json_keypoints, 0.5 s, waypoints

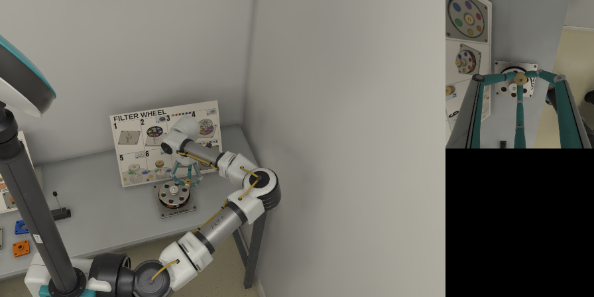R 564 -221 112, 0 -1 -100, -100 5 0, 24, tips 0 -16 199, 17 10 199, -16 10 199. Base. Camera -454 -385 1531, 64 3 -76, 8 -100 4
{"arm": {"points": [564.0, -220.0, 232.3, 586.1, -222.0, 112.3, 542.5, -219.8, 112.2], "thumb": [0.0, -15.9, 199.1], "index": [16.7, 10.1, 199.2], "middle": [-16.3, 10.5, 198.9]}, "base": [0.0, 0.0, 0.000]}

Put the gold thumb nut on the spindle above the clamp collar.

{"arm": {"points": [555.6, -163.3, 214.5, 570.4, -161.6, 94.5, 541.5, -164.9, 94.4], "thumb": [0.0, 0.0, 193.8], "index": [-3.9, -1.5, 191.2], "middle": [3.7, -2.3, 191.3]}, "base": [0.1, -0.1, 0.000]}
